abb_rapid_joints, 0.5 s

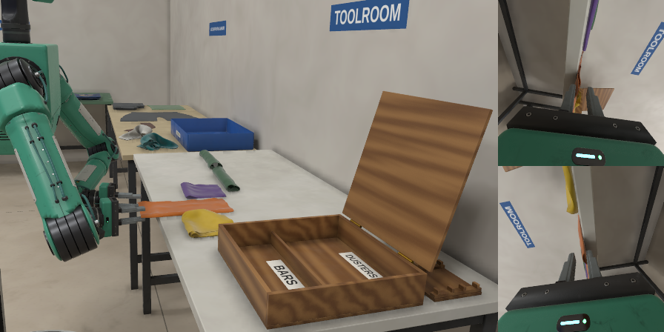R joints 26 38 -102 119 -72 -85 12, 382 -89 861, 98 19 -3, -3 -1 -100, 22. L joints 34 26 -112 115 -64 -98 11, 378 27 864, 99 -16 -3, 3 0 100, 22. Torso joints 703. Base. Camera 291 -1525 1378, 28 93 -24, 96 -28 4
T_ROB_R: MoveAbsJ [25.7,38.3,-102.4,118.7,-71.6,-85.1,12.3], vmax, fine, tool0;
T_ROB_R: g_MoveTo 22.0;
T_ROB_L: MoveAbsJ [34.0,25.8,-111.8,115.2,-63.8,-97.6,10.6], vmax, fine, tool0;
T_ROB_L: g_MoveTo 22.3;
Set_torso [703.5];
Set_base [0.0,0.0,0.0];

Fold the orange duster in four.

T_ROB_R: MoveAbsJ [26.3,38.5,-103.1,119.6,-71.2,-85.8,12.0], vmax, fine, tool0;
T_ROB_L: MoveAbsJ [34.1,26.0,-111.8,116.1,-63.9,-97.9,9.8], vmax, fine, tool0;
Set_torso [702.7];
Set_base [-0.1,0.0,0.0];
